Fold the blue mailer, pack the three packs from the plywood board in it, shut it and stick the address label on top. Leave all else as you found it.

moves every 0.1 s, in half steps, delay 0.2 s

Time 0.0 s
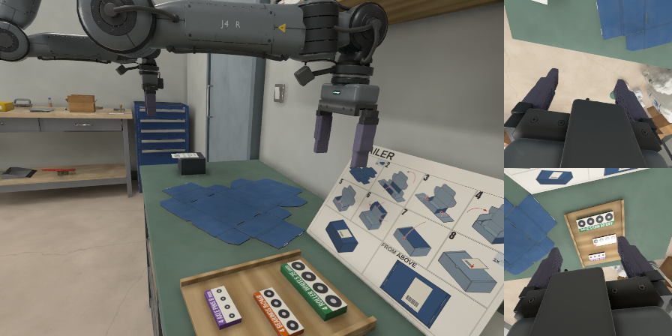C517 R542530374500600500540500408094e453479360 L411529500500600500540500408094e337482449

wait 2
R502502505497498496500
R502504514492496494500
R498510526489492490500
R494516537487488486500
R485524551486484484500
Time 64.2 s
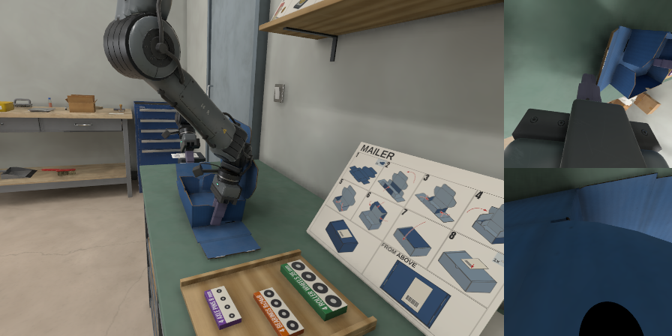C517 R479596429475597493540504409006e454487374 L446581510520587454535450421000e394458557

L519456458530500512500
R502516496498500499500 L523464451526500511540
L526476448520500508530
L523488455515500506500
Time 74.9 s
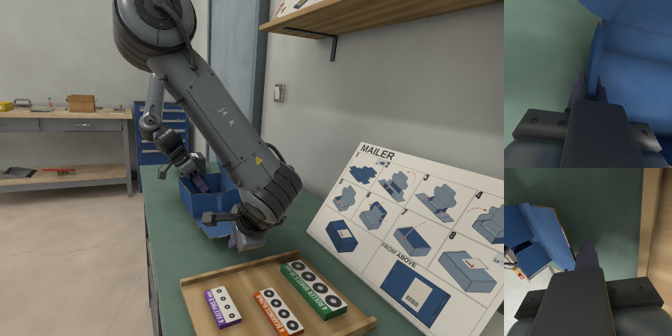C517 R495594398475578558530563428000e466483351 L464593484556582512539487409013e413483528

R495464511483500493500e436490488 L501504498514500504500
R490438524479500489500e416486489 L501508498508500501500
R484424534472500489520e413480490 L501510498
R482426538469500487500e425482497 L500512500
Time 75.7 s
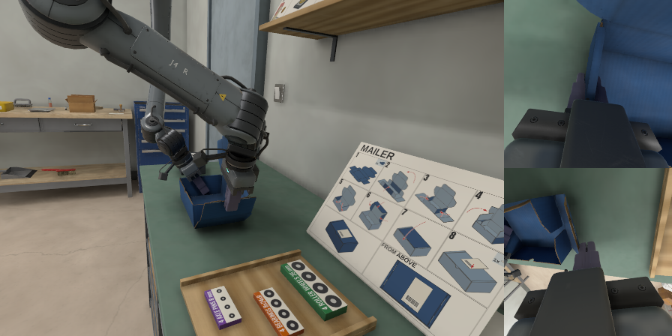C517 R491573406487594530537533413001e440477348 L464594484550584521539500408013e414484523

R479490539489500495530
R488498519494500498500
R497500503
hold
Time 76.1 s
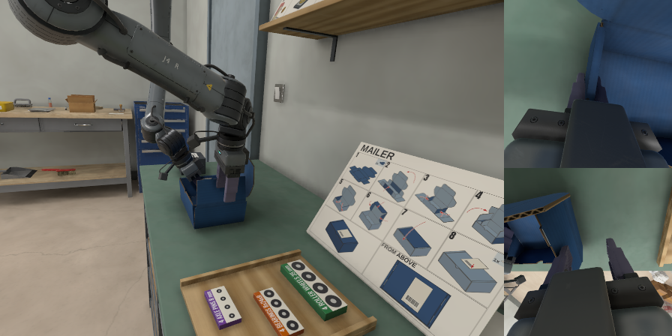C517 R487568417493598517538518409060e437477349 L464594484550584521539500408013e415484523

hold
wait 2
R497500501
hold
hold
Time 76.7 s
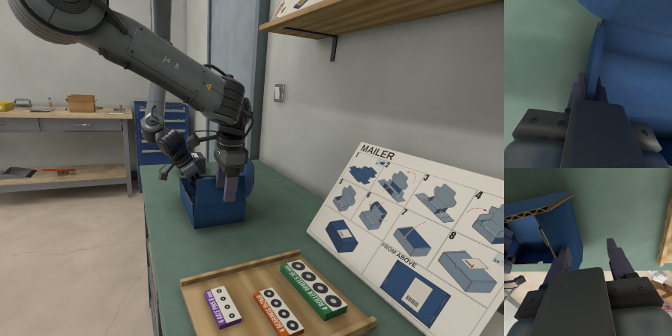C517 R487568417493598516538518409060e437477349 L464594484550584521539500408013e415484524

hold
R491504522
R482510542
R480514544504498502500
R485516531507498503500
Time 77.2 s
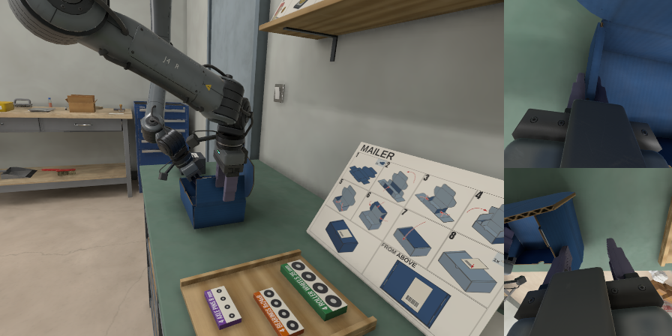C517 R486568419493598516538518409060e437477349 L464594483550584521539500408013e415484524

R487522527509500504500
R485528526508500506500
R486532522510500506500
R488536519513500505500
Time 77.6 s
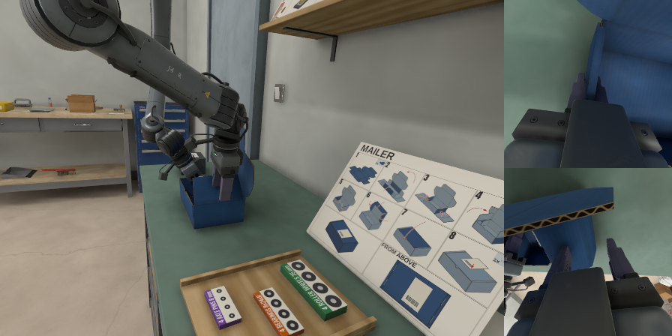C517 R483572428491597521538523410060e439479353 L464594483550584521539500408013e415484524

R490538513511500505500
R494536510
R494526510489498495500
R493516512474498489490
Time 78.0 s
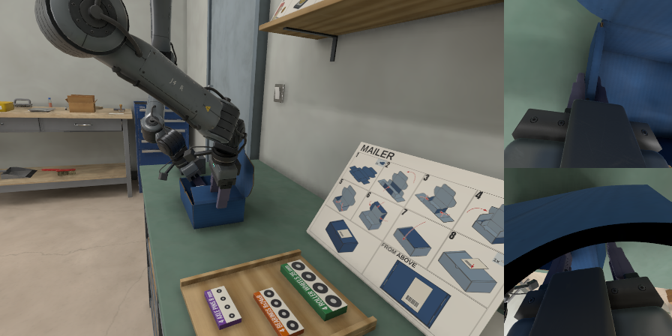C517 R481578432488595529537531412060e440481357 L464594483550584521538500408013e415484524

R490520504472500489500
R489530495478500491485
R492538492480500492500
R496540494480500492485
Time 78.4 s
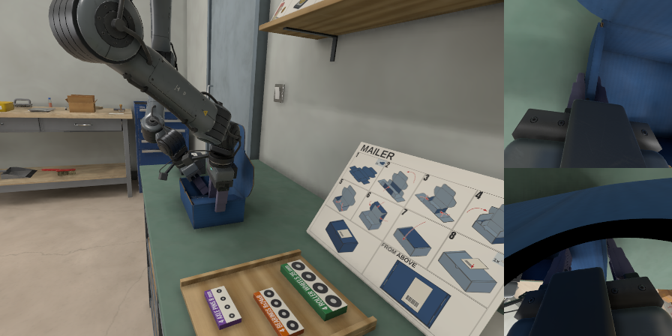C517 R479584435493598517539518410060e444483359 L464594483550584521539500408013e415484524

R497538497483500493500
R497536497489500495464
R501528498499500491500
R501518509509498484500
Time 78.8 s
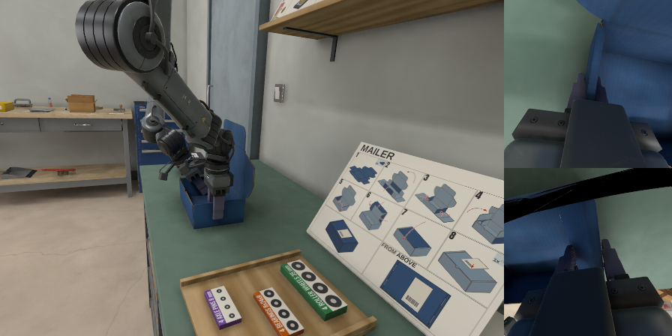C517 R479592433499600502539503408044e451485363 L464594484550584521539500408013e415484524

R506518507511500474500
R512516503511500468500
R515512500512500466500
R518510499512500466490e512502496
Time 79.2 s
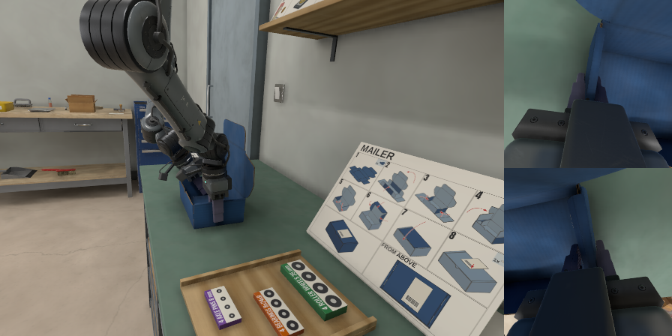C517 R480594432510599506539501408026e453485360 L464594484550584521539500408013e414484524

R516508504512500466500
R515506506513500469500
R510506506508500480500
hold
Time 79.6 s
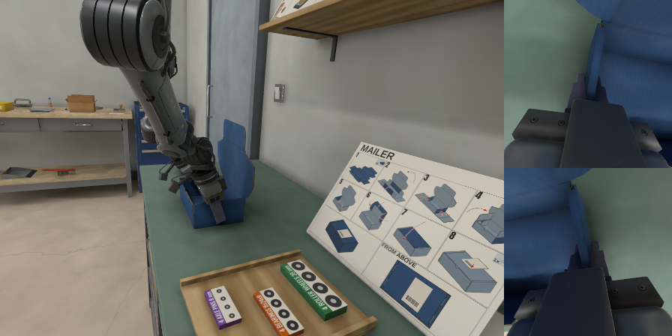C517 R483594431529595513539501408014e455484357 L464594484550584521539500408013e414484524

hold
hold
hold
hold
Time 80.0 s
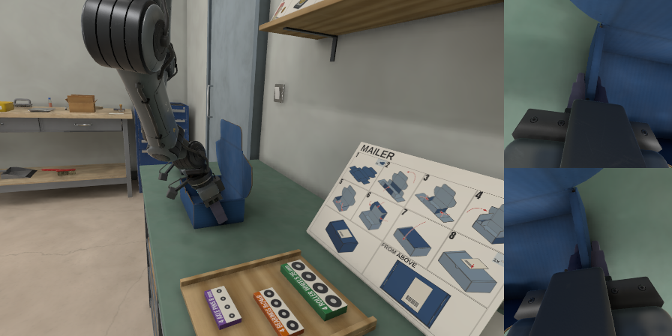C517 R484594431540590517539500408014e454485359 L464594484550584521539500408013e414484523

R506502502506500492500
R507502503510500482500
R507506503508500480500
R503510503507500483500
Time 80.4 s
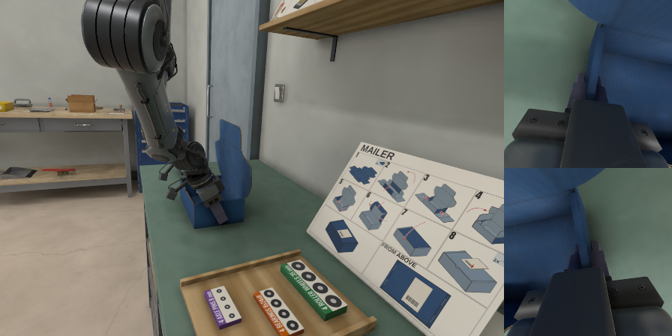C517 R485594432542589518539500408014e454485359 L464594484550584521539500408013e414484523

R502514501
R498520499
R498520499
hold
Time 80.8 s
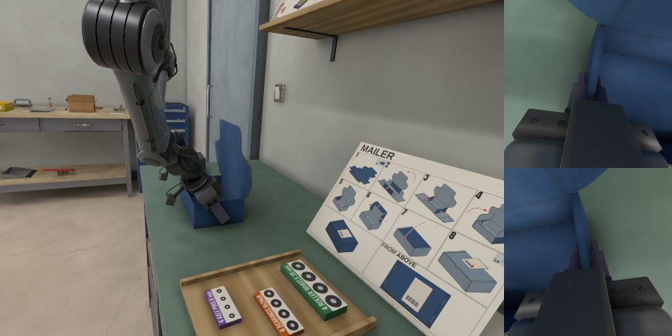C517 R486594432551583522539500408014e452485362 L464594484550584521539500408013e414484523

hold
hold
hold
hold
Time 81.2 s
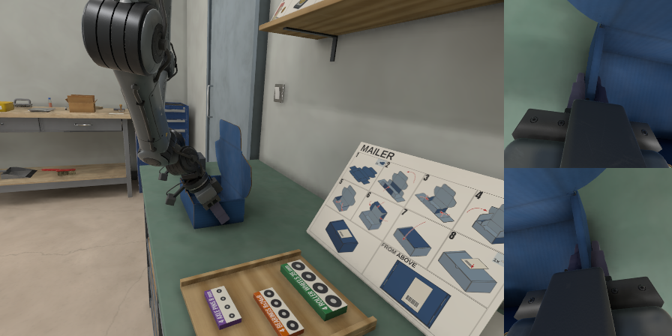C517 R486594432550584521539500408014e452485362 L464594484550584522539500408013e414484523

R500508500503498493514 L501504498501502492515
R500500500 L501500498
R500496500 L501496498
R500488500503500497500 L501490498502500496500
R496462500497500512500 L496464498495500511500
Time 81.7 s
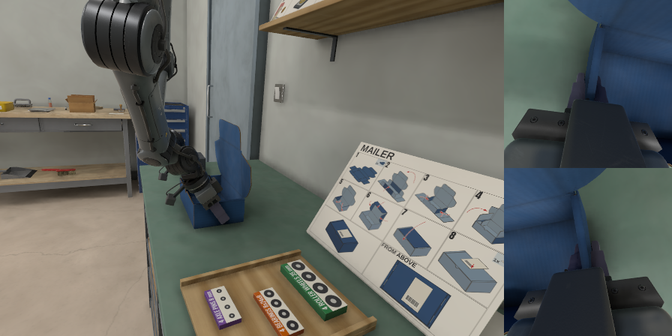C517 R486594432550584521539500408014e452485361 L464594484551583521539500408014e414485523

R491434496489500526500e517482442 L492436494489500528500e496468578
R490434498485498535500 L491436496485500537500e494462582
R488454497483498541500 L490454494483500541500
R485466494483500541500 L488464493483500541500
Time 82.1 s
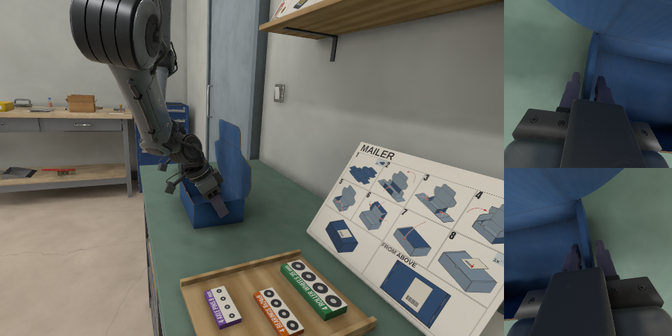C517 R484586431542589518539500408028e454483354 L463586483542589518539500408028e413481532

R487470495485500537500 L487468495483500536500
R487472495485500535500 L487470495484500534500
R489474495487500531500 L486472496487500531500
R493484495490500520500 L491484501492500520500
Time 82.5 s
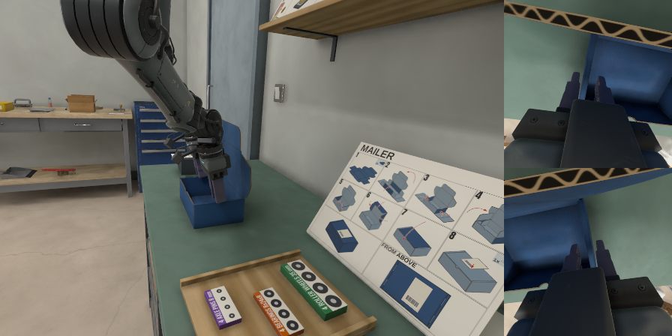C517 R481577430515599507539501408028e454481350 L460577482515599506539500408028e407476540

L496496500
hold
hold
hold
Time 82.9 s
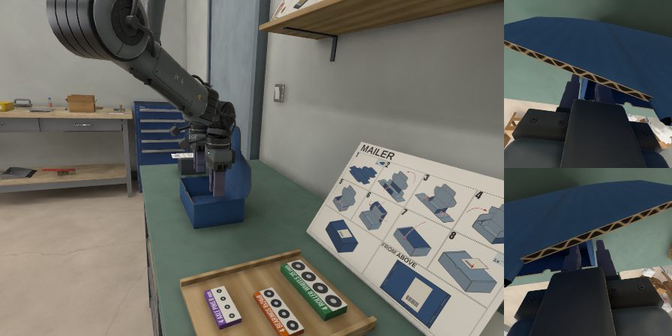C517 R480573430500600500539500408028e448482353 L459573481500600500540499408028e398477534

hold
hold
R502500501 L498502499
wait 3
R490488483502476501540 L478500543
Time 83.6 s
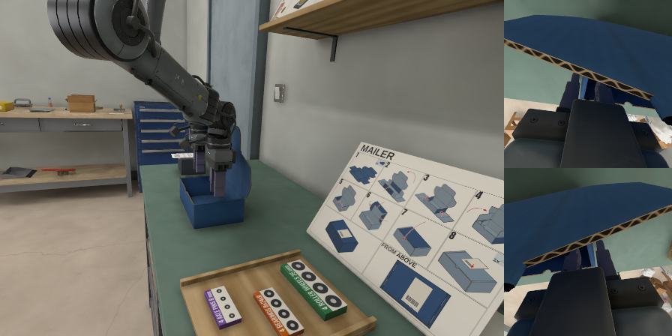C517 R480573430500600500539500408028e448482353 L458574481500600500540499408028e398477534

R486476460502450501540 L456500586e465458553
R504484432500440500540 L445500601e465446563
R535496406500440500540 L454500591
R552502390500440500540 L473500554
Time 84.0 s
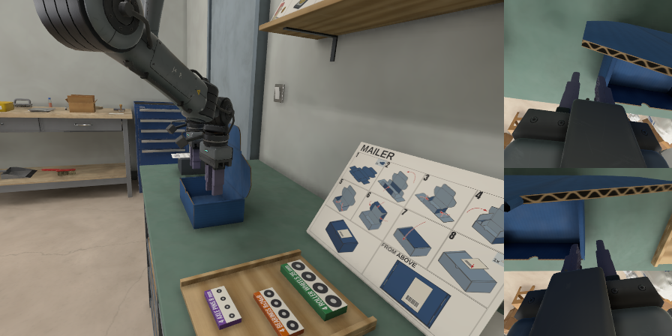C517 R478570424499600501560501420028e448480348 L452573493500600500539500408028e394472539

R560506386500440500540 L489502517
R576510391500440500500
R584516401500440500500 L502500501
R593522411500440500500
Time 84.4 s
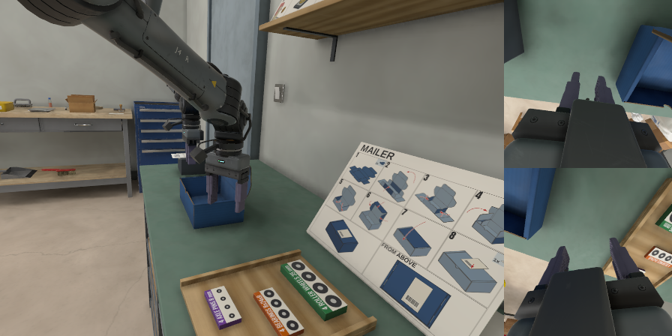C517 R491571400500600500590500456076e448473336 L447573503500600499539499408028e390465547

R602526417500440500500
R606528421500440500500
R605528424500440500500
R608526423500440500500
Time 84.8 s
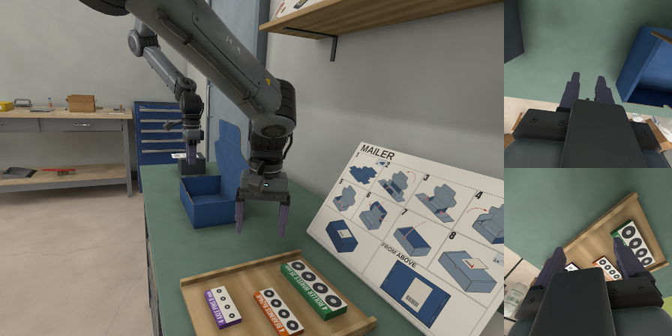C517 R512576381500600501600500501080e463469329 L447573503500600499540499408028e390465547

R602524427500444500500
R561514456500466500500
R519504486
hold
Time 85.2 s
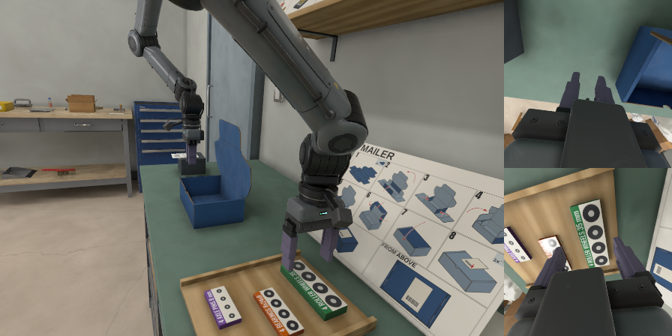C517 R534581365500600501591500542080e482467329 L447573503500600500540499408028e390465547

hold
hold
hold
R497500501
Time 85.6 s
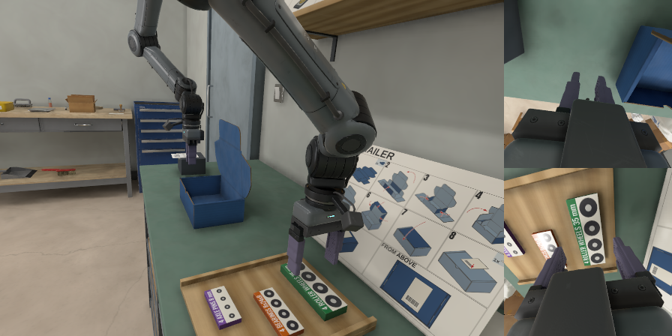C517 R535581364499600501590500544080e484466329 L447573503500600500539500408028e390465547

R497500501
hold
hold
R503532503500498500496
R505560504
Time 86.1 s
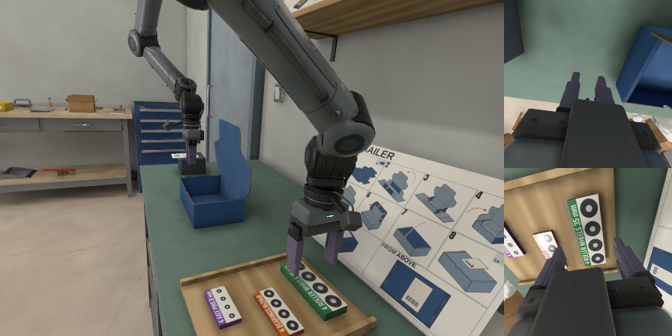C517 R534581364499600500590500543080e484466329 L447573503500600500540500408028e390465547

R502552505
R502532501498500499500
R502524496
R500524500
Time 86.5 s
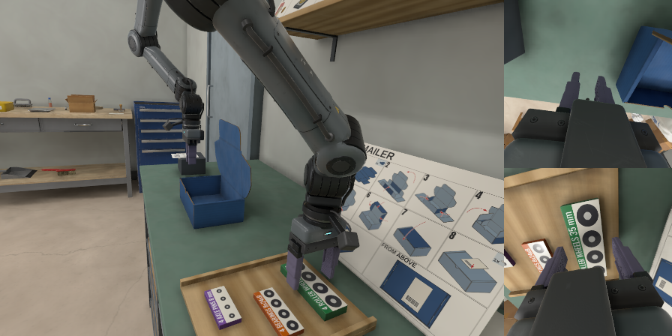C517 R535591365499600500590501544076e486470335 L447573503500600500540500408028e390465547

R499514502
R500504500
hold
R500500500500500500464
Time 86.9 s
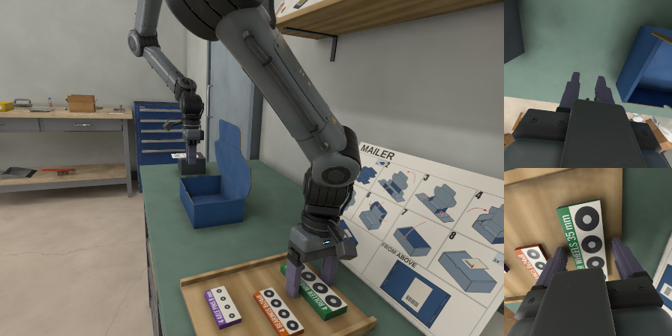C517 R535595365499600500590501544076e487472339 L447573503500600500540500408028e390465547

R500500500
hold
hold
hold
hold
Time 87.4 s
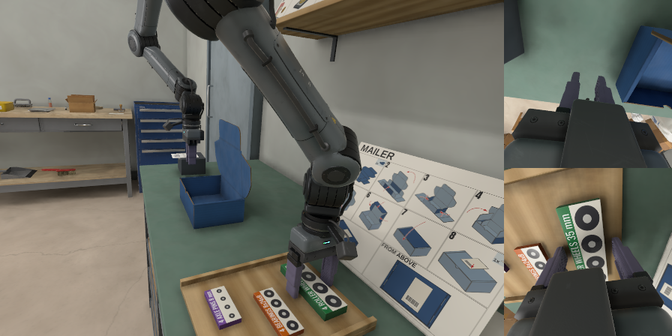C517 R535595365500600500590500544074e487472339 L447573503500600500540500408028e390465547

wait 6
R501500498
hold
hold
R494446504
R481398514
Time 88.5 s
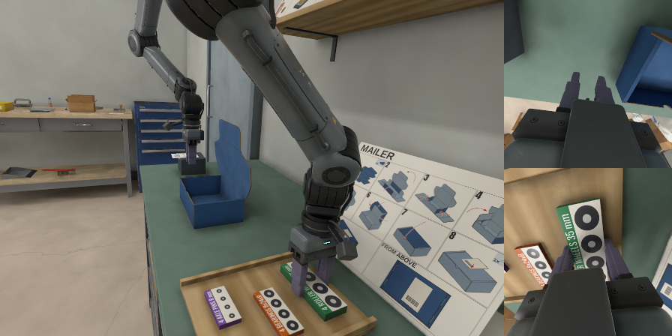C517 R535595365500600500590501544051e487472339 L447573503500600500540500408028e390465547

R450406531
R415440560502502501500
R394466577
R391476576500502500500
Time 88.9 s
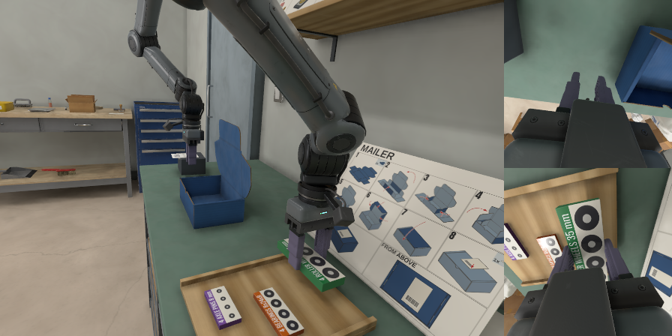C517 R530579368500600499590500544051e482466328 L447573502500600499539499408028e390465547

R393480575
R394482577
R401484587500502500500
R411488595
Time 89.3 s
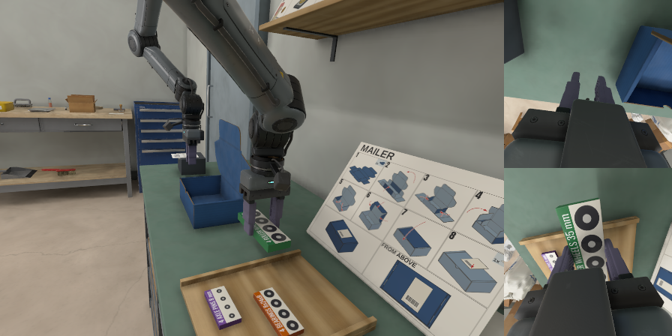C517 R507573384500600500590500543051e471466325 L447573503500600499540500408028e390465547

R421492606
R435496614502502501500
R444498620
R450500620
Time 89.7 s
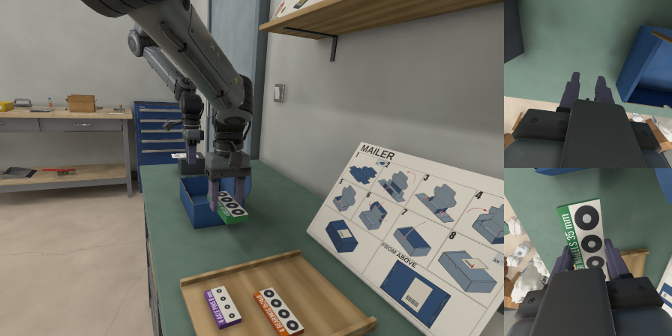C517 R487571405500600500591500542051e465471332 L447573503500600500540500408028e390465547

R453502623
R456504622500502500500
R458506623
R463506615
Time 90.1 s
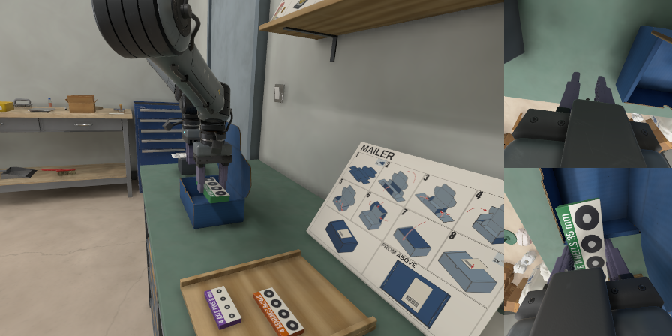C517 R475571432500600500591500541051e466481349 L447573503500600500540500408028e390465547

R478502573
R494500524
hold
hold
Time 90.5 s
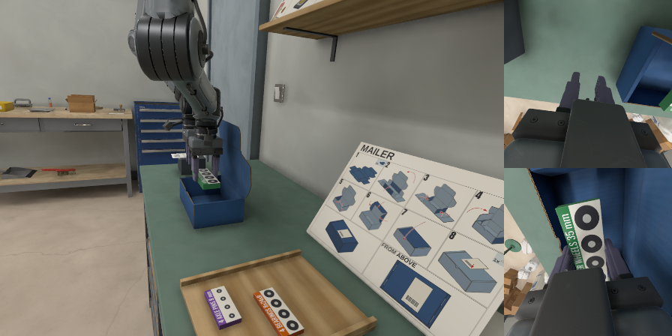C517 R468572455500600500592500540051e467487369 L447573503500600500540500408028e390465547

R498540504500502500500
R498582504
R499598502
R500592500
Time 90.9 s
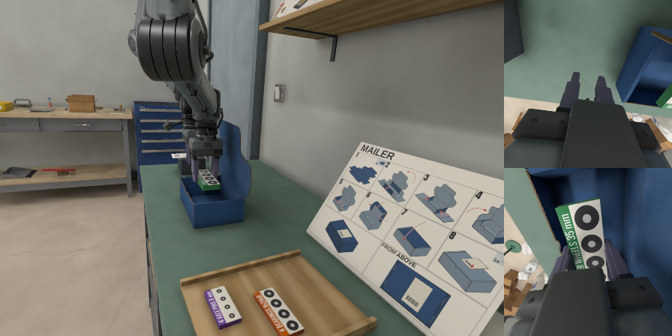C517 R468576455500600500592500540051e468487371 L447573503500600500540500408028e390465547

R501566498
R500538500500500500512
R501516498500500500500
R500504500
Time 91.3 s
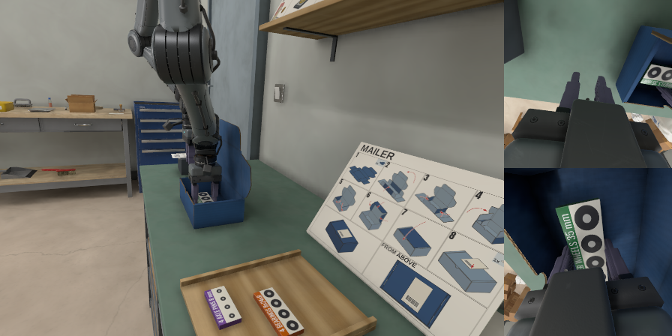C517 R468595455500600500592500539051e469488381 L447573503500600500540500408028e390465547

hold
hold
hold
hold
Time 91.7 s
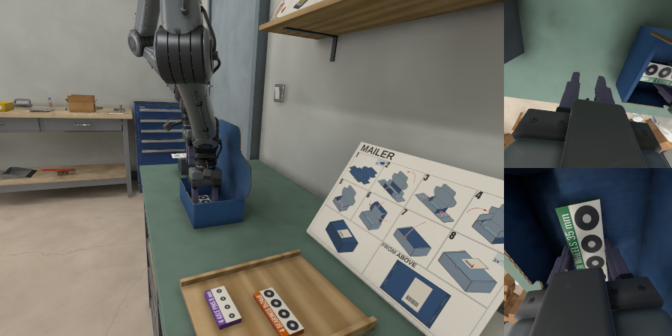C517 R468597455500600500592500540052e469488382 L447573503500600500540500408028e390465547

hold
R500462500
R500422500
R500410500
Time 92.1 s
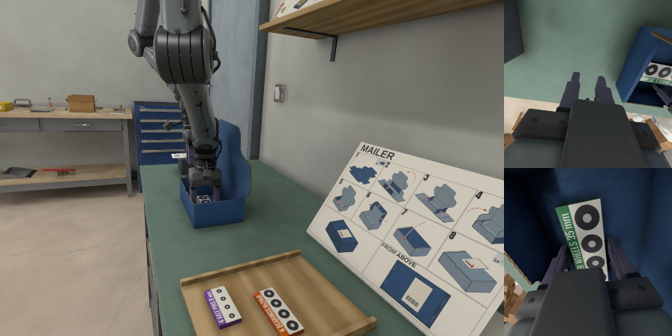C517 R468597455500600500592500540063e469488382 L447573503500600500540500408028e390465547

R501414492500500500504
R515430448
R530450397500498500500
R540468372
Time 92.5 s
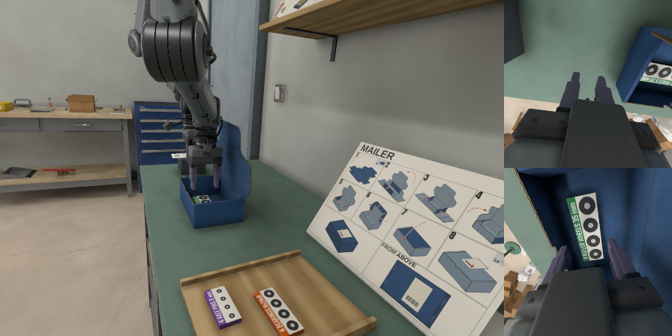C517 R468577453500600501592500539063e468488371 L447573503500600500540500408028e390465547

R545476371
R549486375500498500500
R552494374e480454414
R555500373498498499500
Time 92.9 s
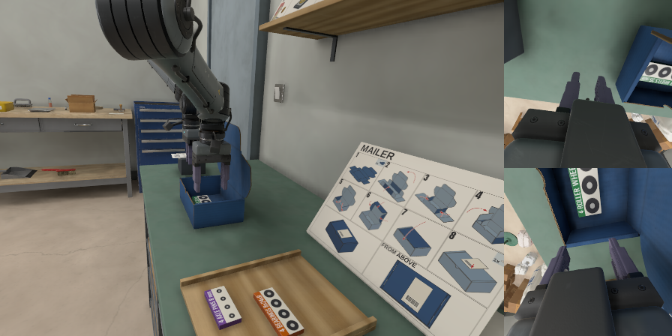C517 R477570426500600501592500540067e466481347 L447573503500600499539499408028e390465547

R557504374
R560510377500498500500
R559516379
R560520382500498500500
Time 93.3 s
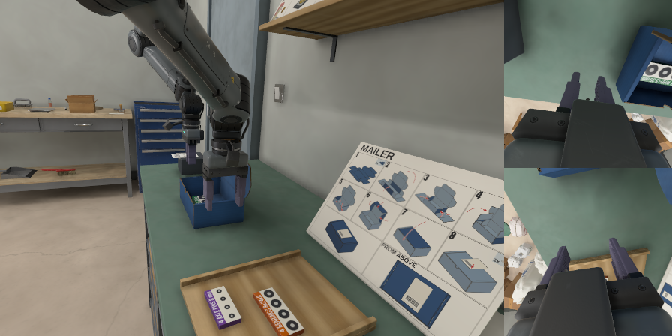C517 R489570399500600500591500542067e464470330 L447573503500600499540499408028e390465547

R564524382
R564526382
R562526383500498500500
R561526385
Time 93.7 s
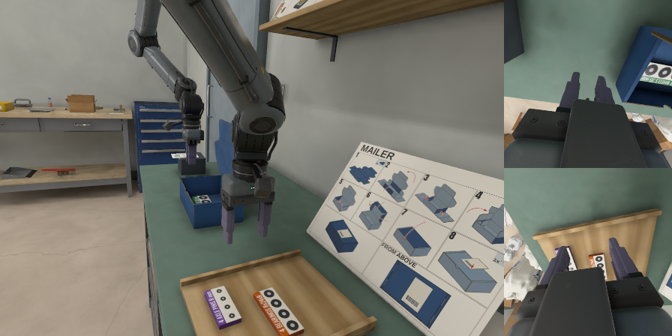C517 R501575376500600500590500543067e470460319 L447573503500600499540499408028e390465547

R560524393
R537514433
R512504477
hold
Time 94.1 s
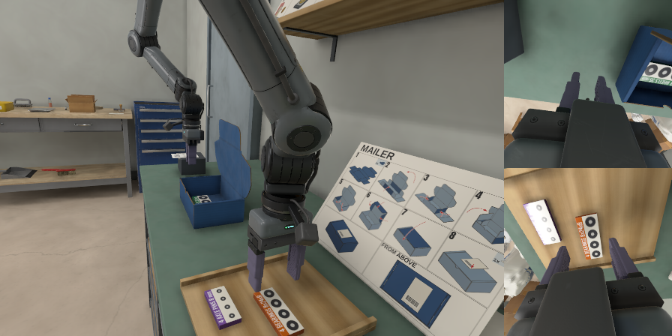C517 R515580351500600501590500543067e476455316 L447573503500600499540499408028e390465547

hold
hold
hold
R498502504
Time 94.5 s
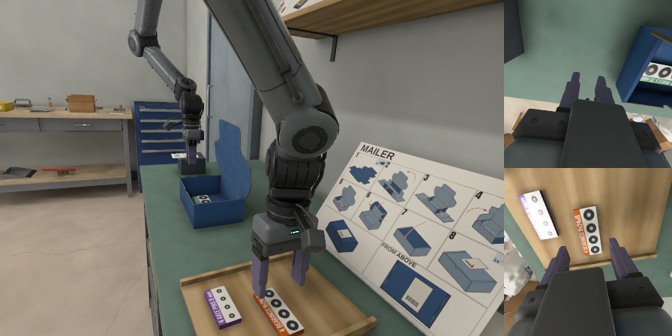C517 R516581348500600500590500543067e476454316 L447573503500600500539500408028e390465547

hold
hold
hold
R503532503500498500500
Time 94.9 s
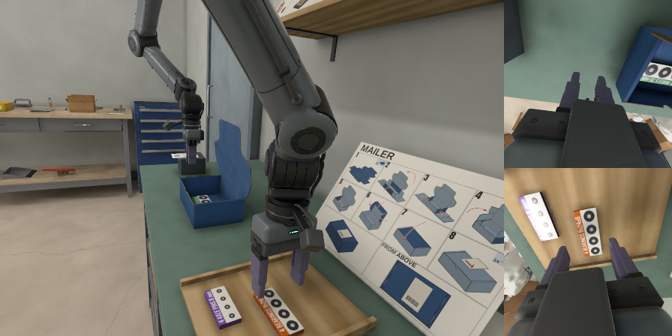C517 R516581348500600500590500543067e476455316 L447573503500600500540500408028e390465547

R505560504
R501556507500498500500
R502534501
R501524498
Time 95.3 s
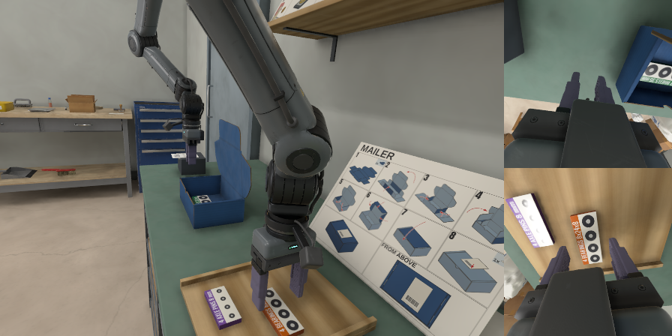C517 R516589349500600500590500544067e477460320 L447573503500600500540500408028e390465547

R500522500
R499514502
hold
hold
